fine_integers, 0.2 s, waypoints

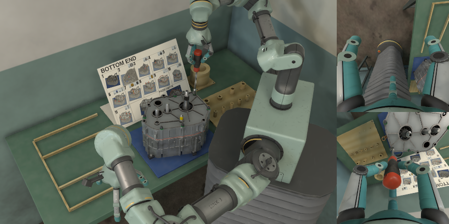R 373 -276 371, 0 0 -100, 100 8 0, 27, tips 0 -22 146, 19 10 146, -19 10 146. L 409 368 312, 0 0 -100, 98 -19 0, 142, tips 0 82 146, 71 -41 147, -71 -41 147. Base. Camera 53 927 1295, 24 -67 -70, -94 -35 0
37316,-27639,37076,21348,23042,42,2734,0,-2208,14562,1910,1030,14582,-1855,1032,14591,40875,36846,31219,24215,19934,1,14210,0,8174,14642,7063,-4085,14684,-7139,-4130,14683,0,0,0

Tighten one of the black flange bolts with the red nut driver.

37311,-27608,37148,27284,15554,21,1239,0,-1334,14159,578,356,13934,-586,343,13952,40900,36860,31208,24211,19932,1,14210,0,8175,14679,7051,-4082,14683,-7110,-4084,14674,0,-13,3
